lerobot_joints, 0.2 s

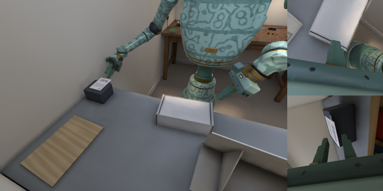R joints -29 24 34 84 132 -40 4, 318 -552 90, 95 1 -31, -31 -1 -95, 30. L joints 36 29 -45 104 92 -97 9, 420 72 171, 5 -50 -86, -94 -31 13, 0. Torso joints 475. Base. Camera 947 -25 559, -70 -32 -64, -39 92 -4
{"right_j1.pos": -28.6, "right_j2.pos": 24.4, "right_j3.pos": 33.9, "right_j4.pos": 83.7, "right_j5.pos": 132.5, "right_j6.pos": -39.8, "right_j7.pos": 3.9, "right_grip.pos": 27, "left_j1.pos": 35.6, "left_j2.pos": 29.1, "left_j3.pos": -45.3, "left_j4.pos": 104.1, "left_j5.pos": 91.6, "left_j6.pos": -96.8, "left_j7.pos": 9.2, "left_grip.pos": 0, "t1.pos": 475.4, "forward.pos": 0.0, "left.pos": 0.0, "turn_left.pos": 0.0}

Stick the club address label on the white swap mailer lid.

{"right_j1.pos": -26.6, "right_j2.pos": 25.1, "right_j3.pos": 32.0, "right_j4.pos": 83.3, "right_j5.pos": 130.4, "right_j6.pos": -37.2, "right_j7.pos": 4.6, "right_grip.pos": 27, "left_j1.pos": 35.6, "left_j2.pos": 29.1, "left_j3.pos": -45.3, "left_j4.pos": 104.1, "left_j5.pos": 91.6, "left_j6.pos": -96.8, "left_j7.pos": 9.2, "left_grip.pos": 0, "t1.pos": 475.4, "forward.pos": 0.1, "left.pos": 0.1, "turn_left.pos": 0.0}
